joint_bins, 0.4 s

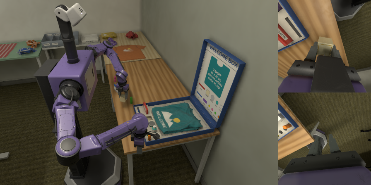R joints 54 76 115 117 46 103 13, 430 -334 203, 0 0 -100, -10 -99 0, 30. L joints 53 76 92 139 32 89 109, 296 236 124, 0 0 -100, -93 36 0, 46. Torso joints 816. Base. Camera 428 -966 1056, 0 80 -59, 100 0 0

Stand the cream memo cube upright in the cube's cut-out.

128 129 128 129 128 128 128 81 132 78 145 89 127 154 152 116 128 128 128 128
